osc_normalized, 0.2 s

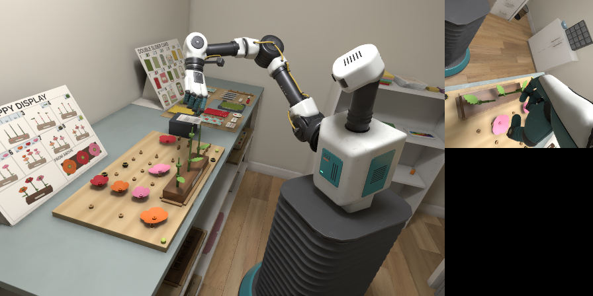R 465 -339 252, 20 -12 -97, 0 99 -12, 14, tips 17 26 106, 17 67 108, 7 43 74, -10 40 66, -21 39 59. Base. Camera 778 492 618, -41 -77 -49, -90 41 11

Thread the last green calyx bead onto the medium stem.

[-0.053, -0.201, -0.097, -0.151, -0.098, 0.334, 0.70, 0.000, 0.000, 0.000, 0.000, 0.000, 0.000, 0.000, 0.000, 0.000, 0.000, 0.000, 0.000, 0.000, 0.000, 0.000, 0.000, 0.000, 0.000]
